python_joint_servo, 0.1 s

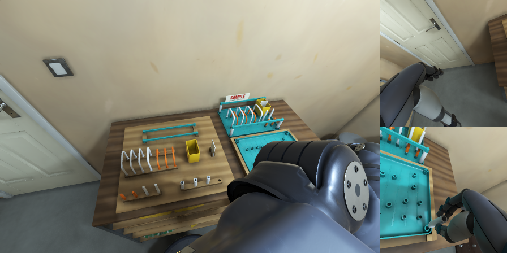R joints -47 24 77 75 64 -51 -21, -13 -763 120, 0 -1 -100, 51 -86 1, 10, tips 15 33 124, 24 59 125, 6 57 125, -10 39 63, -21 40 57. L joints 23 61 9 141 67 -107 41, 392 317 430, 0 0 -100, -100 0 0, 96, tips 15 12 123, 21 -106 124, 4 -106 125, -13 -107 122, -28 -104 102. Torso joints 850. Base. Head -41 49. Camera 109 -52 759, 50 -44 -75, -66 -75 0
right.servo_j([-0.822, 0.415, 1.344, 1.307, 1.109, -0.883, -0.364])
right.gripper.move(0.010)
right.move_thumb(0.015, 0.033, 0.124)
right.move_index(0.024, 0.059, 0.125)
right.move_middle(0.006, 0.057, 0.125)
right.move_ring(-0.010, 0.039, 0.063)
right.move_little(-0.021, 0.040, 0.057)
left.servo_j([0.409, 1.070, 0.153, 2.455, 1.168, -1.871, 0.723])
left.gripper.move(0.096)
left.move_thumb(0.015, 0.012, 0.123)
left.move_index(0.021, -0.106, 0.124)
left.move_middle(0.004, -0.106, 0.125)
left.move_ring(-0.013, -0.107, 0.122)
left.move_little(-0.028, -0.104, 0.102)
torso.move(0.850)
base.move(0.000, 0.000, 0.000)
head.move(-0.722, 0.850)

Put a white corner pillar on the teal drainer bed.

right.servo_j([-0.806, 0.395, 1.347, 1.286, 1.137, -0.851, -0.418])
right.gripper.move(0.006)
right.move_thumb(0.015, 0.035, 0.124)
right.move_index(0.024, 0.058, 0.125)
right.move_middle(0.006, 0.056, 0.124)
right.move_little(-0.021, 0.039, 0.057)
left.servo_j([0.410, 1.070, 0.151, 2.455, 1.168, -1.871, 0.724])
